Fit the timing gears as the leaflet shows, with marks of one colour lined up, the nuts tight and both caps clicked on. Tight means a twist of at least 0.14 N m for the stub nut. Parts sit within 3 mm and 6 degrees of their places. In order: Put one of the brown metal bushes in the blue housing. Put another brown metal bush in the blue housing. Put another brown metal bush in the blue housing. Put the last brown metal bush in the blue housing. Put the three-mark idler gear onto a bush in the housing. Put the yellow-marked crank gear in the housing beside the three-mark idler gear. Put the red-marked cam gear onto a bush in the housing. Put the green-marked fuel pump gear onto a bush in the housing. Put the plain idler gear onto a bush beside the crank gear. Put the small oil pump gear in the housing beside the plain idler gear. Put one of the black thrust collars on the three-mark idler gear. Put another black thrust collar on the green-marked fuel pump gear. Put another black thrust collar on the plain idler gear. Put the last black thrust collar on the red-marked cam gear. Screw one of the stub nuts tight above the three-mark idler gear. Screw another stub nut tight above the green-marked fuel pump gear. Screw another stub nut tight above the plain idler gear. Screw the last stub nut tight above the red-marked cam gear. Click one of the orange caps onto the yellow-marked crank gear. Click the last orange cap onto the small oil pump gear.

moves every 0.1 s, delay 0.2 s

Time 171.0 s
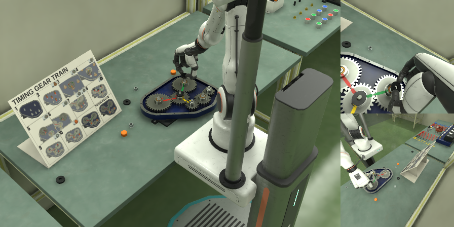C543 R516813654499599488440509579013t525542655i525589657m509563590r485561580l469560572e552669570

hold
R500501499501500501500
R500503500502500502500
R501504500
R501503500
R500504499
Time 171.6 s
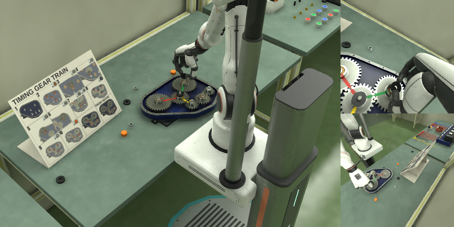C543 R516814654498599489440508580013t525542655i525589657m509563590r485561580l469560572e552670571

R500505499
R500507499
R501509500
R500510500
R500508499
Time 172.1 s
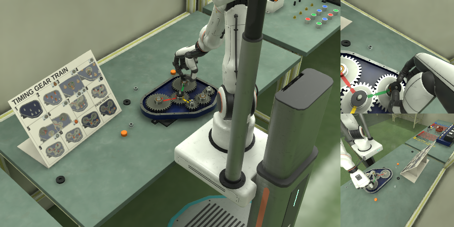C543 R516817654498599489440507580013t525542655i525589657m509563590r485561580l469560572e551671574

R500504499
Ri501495498l500499501
Rt501506498i501494498
Rt501507497i501493497m500501499
Rt501506498i501495498l501500500
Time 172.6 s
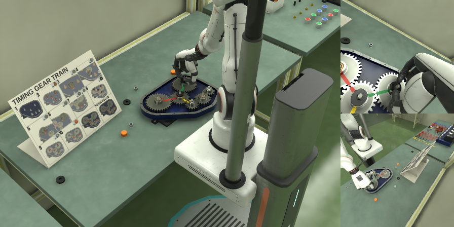C543 R516820654498599489440507580013t525542655i525589657m509563590r485561580l469559573e551672576

Rt500502499i500498499m500499500
R500499499t500499500i500501500m500499501l500501500
Rt500498500i500502500
R500497499t500498500i500502500
R501491499t500497500i500503500l501500500
R500481499500501500500t499494500i499506500m500499503r500499502l501499502
R497465497500504500500t499494500i499508499m500499508r501497505l502496504
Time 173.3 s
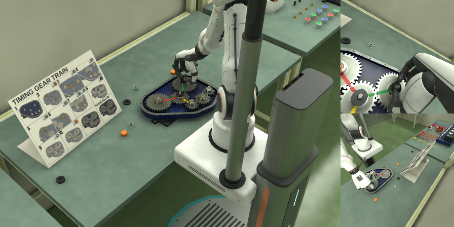C543 R516820654498599489440507580015t525541654i525591657m509563590r485561580l468560573e551672576

R493451493500506500500m500498510r501495506l501498504
R487448487500506500500i499503500m500500509r500498508l502497505
R482451483500506500500m500500507l501499507
R478457480500506501500r500501505
R475463477499506501500r500500503l500501504
